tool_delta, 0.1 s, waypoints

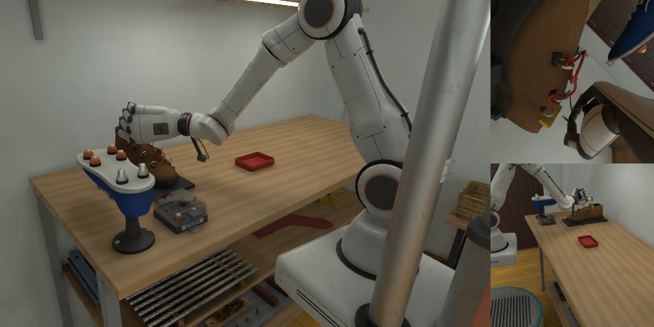R -340 272 987, -69 -6 72, -73 9 -68, 0, tips 25 56 154, 28 75 158, 9 64 89, -15 61 80, -31 59 72. Base. Camera 445, 2 37 93, 100 -4 0

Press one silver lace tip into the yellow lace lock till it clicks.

R507501499501499499500t501511494i501489493m500499501r500500500l502500501 B500500500
